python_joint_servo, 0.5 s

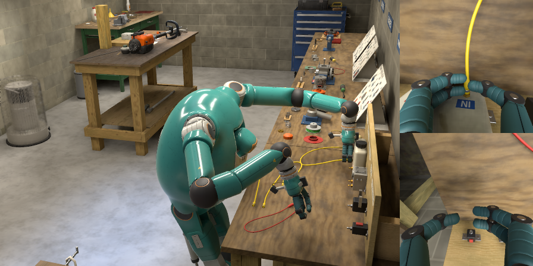R joints 37 78 -17 129 64 -91 -39, 438 -346 104, 41 -10 -90, 2 99 -10, 21, tips 0 -20 129, 12 18 130, -12 18 130. L joints 80 50 -57 80 82 -90 -46, 563 186 69, 5 -9 -100, 1 100 -9, 2, tips 0 11 129, 12 -8 131, -12 -8 130. Torso joints 471. Base. Camera 520 -1679 954, -30 87 -38, 95 31 -3
right.servo_j([0.650, 1.356, -0.300, 2.246, 1.111, -1.596, -0.682])
right.gripper.move(0.021)
right.move_thumb(0.000, -0.020, 0.129)
right.move_index(0.012, 0.018, 0.130)
right.move_middle(-0.012, 0.018, 0.130)
left.servo_j([1.403, 0.867, -0.991, 1.388, 1.437, -1.577, -0.799])
left.gripper.move(0.002)
left.move_thumb(0.000, 0.011, 0.129)
left.move_index(0.012, -0.008, 0.131)
left.move_middle(-0.012, -0.008, 0.130)
torso.move(0.471)
base.move(0.000, 0.000, 0.000)

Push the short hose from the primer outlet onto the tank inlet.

right.servo_j([0.650, 1.357, -0.299, 2.246, 1.111, -1.596, -0.682])
left.servo_j([1.403, 0.865, -0.991, 1.384, 1.437, -1.577, -0.800])
left.gripper.move(0.023)
left.move_thumb(0.000, 0.021, 0.130)
left.move_index(0.012, -0.020, 0.131)
left.move_middle(-0.012, -0.020, 0.131)
